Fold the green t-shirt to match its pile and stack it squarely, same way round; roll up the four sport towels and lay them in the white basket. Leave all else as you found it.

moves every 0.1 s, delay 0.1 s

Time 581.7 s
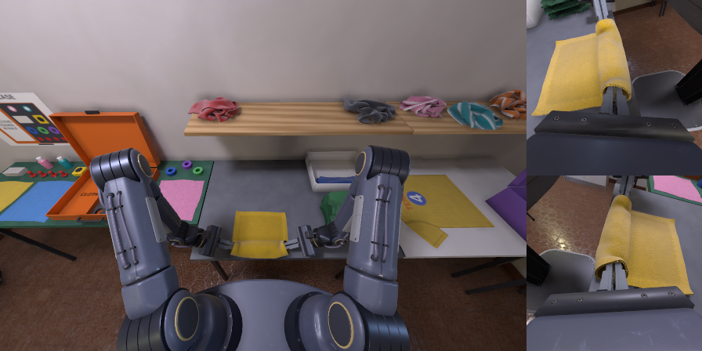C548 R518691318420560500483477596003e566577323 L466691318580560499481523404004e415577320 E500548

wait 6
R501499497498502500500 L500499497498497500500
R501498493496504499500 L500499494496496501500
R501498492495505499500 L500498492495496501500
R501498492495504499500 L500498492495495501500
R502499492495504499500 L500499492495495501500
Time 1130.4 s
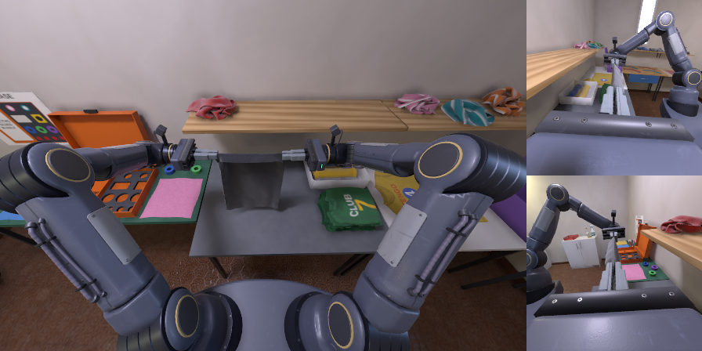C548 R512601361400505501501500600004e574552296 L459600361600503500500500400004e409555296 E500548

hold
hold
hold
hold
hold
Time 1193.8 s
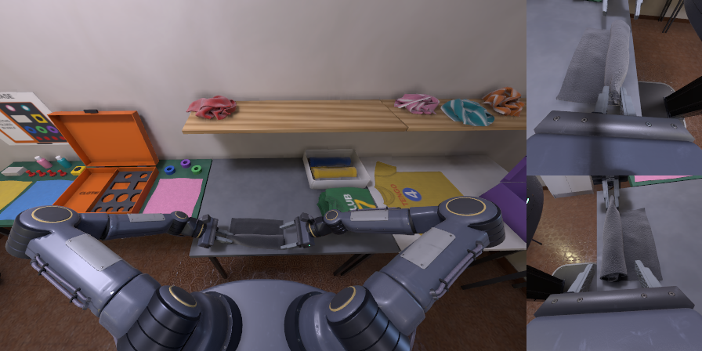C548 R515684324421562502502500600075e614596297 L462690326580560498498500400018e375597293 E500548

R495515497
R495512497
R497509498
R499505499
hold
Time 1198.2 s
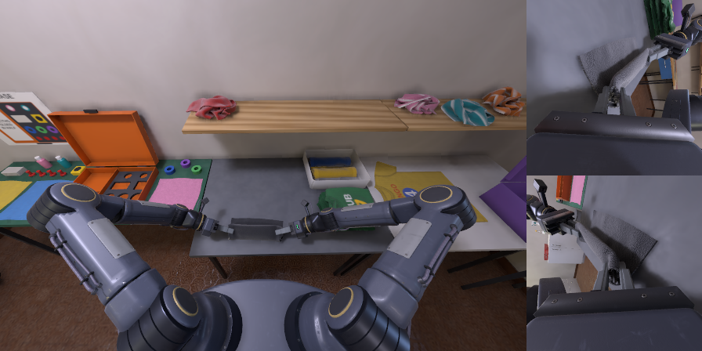C548 R512688332417556503553575539016e607596307 L462688334583556497550425457018e385589304 E500548

R501499503489507501500 L499499502489492500500
hold
hold
R500499500497502500500 L500499500497498500500
R500499502494505500497 L500499502494496500497
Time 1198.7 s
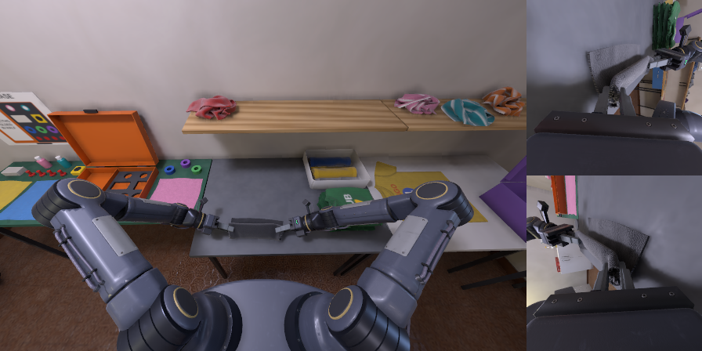C548 R512688334417556502555581521017e604595308 L462688335583556497553419475018e387588306 E500548

R501499503490507500496 L499499504490493501500
R501499504487509500507 L499500504487491501500
R500499504486510500500 L499499505486490501500
R500499504486510500500 L499499504485490500500
R501499504486510500500 L499499504485490500500
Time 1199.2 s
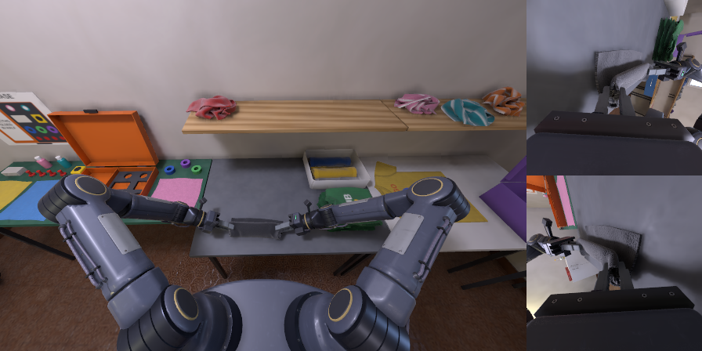C548 R512688336417556502556583494015e601592311 L462688338583556497556417502016e391586309 E500548

R501499503486510501500 L499500504486490501500
R501499503485510501500 L499499504486490501500
R501499503486510501500 L499499503486490500500
R501499503486510500500 L499499503485490500500
R501500503486509500500 L499500502486491500500
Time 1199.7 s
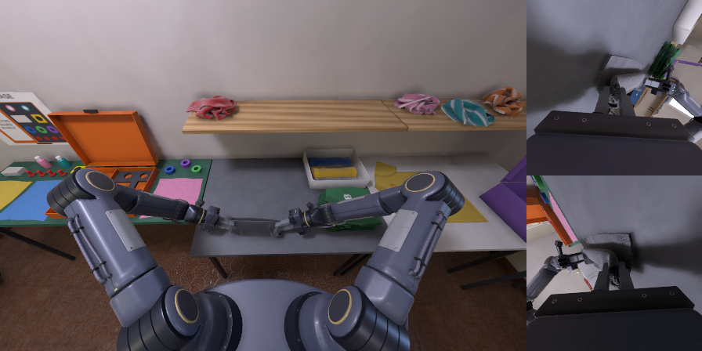C548 R512688338417555503550578462016e597590313 L462688340583555497553422534016e394585311 E500548

R500500503486509501500 L500499503486491500500
R500500502486510501500 L499499503486490500500
R501499502485510501500 L499499502486490500500
R501499503486510501500 L500500502486490500500
R500499503486510500500 L500500503485490500500
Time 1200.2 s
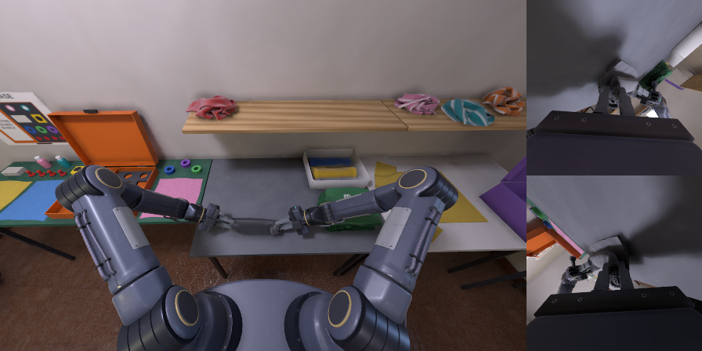C548 R512688340416554503540564434015e594588315 L461688342584555497544436563016e398585314 E500548

R500499502485509500500 L500499503486491500500
R500499502485509500500 L499499502486491501500
R501500503486510500500 L499499503485490501500
R501499503486510501500 L499499503486491501500
R501499502486509501500 L500499502486491500500
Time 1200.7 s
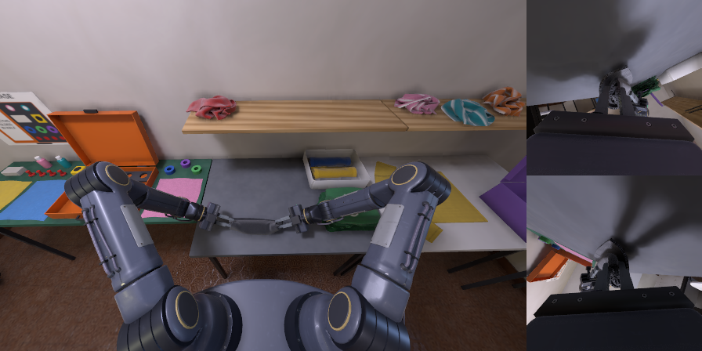C548 R512688342416555503525544414015e590587317 L461688344584555497531457585016e401584316 E500548

R500499502485509500500 L500499502485490500500
R500500502486509500500 L499499502486490501500
R500500503486510500500 L499499503486491501500
R500499503486510500500 L500499503486491501500
R500499503485510500500 L500500503485490501500
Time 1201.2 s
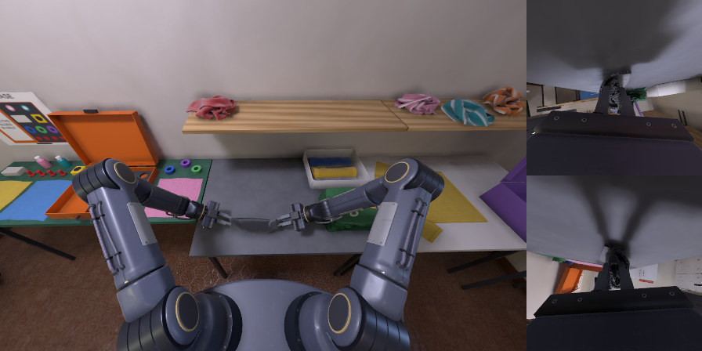C548 R512688344416554503510521403015e587585318 L461688345584555497517479596016e404583317 E500548

R500499502486509500500 L500500502486490501500
R500500502486509500500 L500499502486490501500
R500500502486510500500 L499500502486490501500
R500500502486510499500 L500500503486491501500
R500500502485509499500 L500500502486491501500
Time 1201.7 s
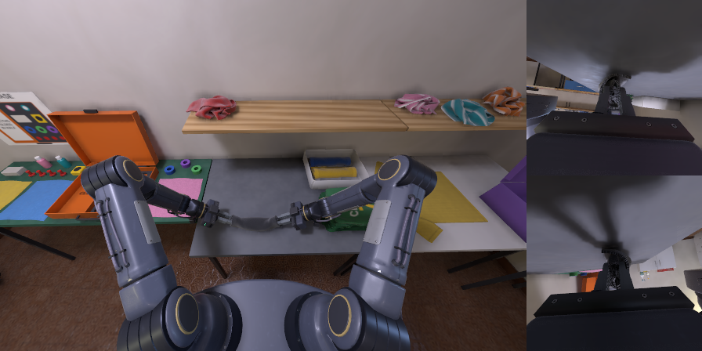C548 R512688346416555503492493401015e582584320 L461688347583555498499507600016e408583319 E500548

R500500503485510500500 L500500502485490501500
R500500502486509500500 L500500502486490501500
R501500501489507500500 L500499502489492501500
R500499501493505500500 L500499501492495500500
R500499500496503500500 L500500500496497500500
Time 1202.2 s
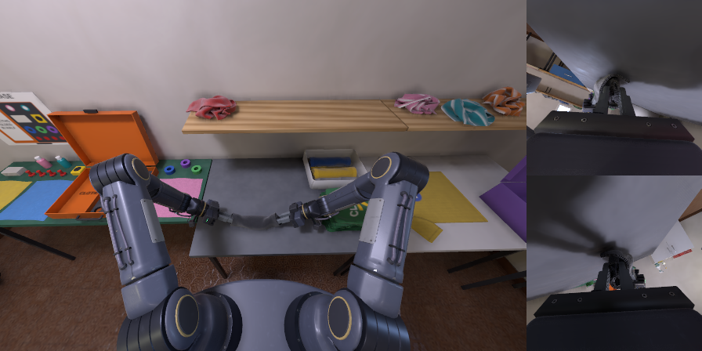C548 R512688347417556503475467409015e578583321 L461688349583556497481533593016e411582321 E500548

hold
hold
hold
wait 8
R500500500497502500500 L500499500497498501500
R500500500494505499500 L500499500494496501500
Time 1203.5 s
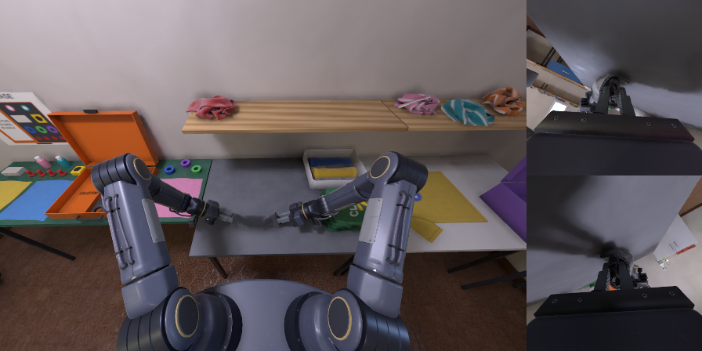C548 R512688347417556503474465410015e578583321 L461688349583556498479535592016e411583321 E500548

R501500501491507499500 L499499501491494501500
R501500502489508499500 L499500502488492501500
R500500502488509499500 L500500502487491502500
R500500502487509499500 L500500502487491502500
R500500502487509499500 L499500502487491501500
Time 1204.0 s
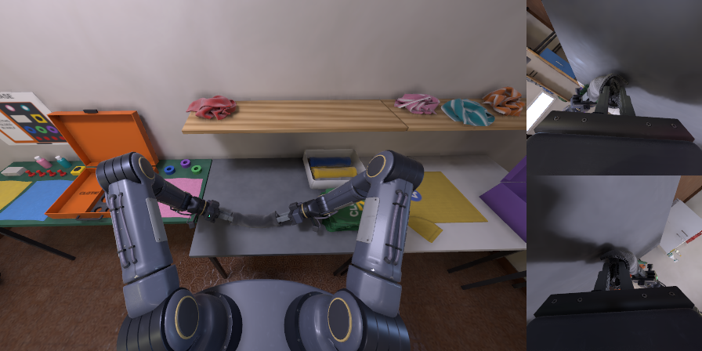C548 R512688348418557503462451421015e575582322 L461688350582558497468550581016e414582322 E500548

R500500502488509499500 L499500502488492501500
R501500501490507499500 L500500501491493502500
R501500500493505500500 L500500500493495501500
R500500500496503500500 L499500500496497501500
hold
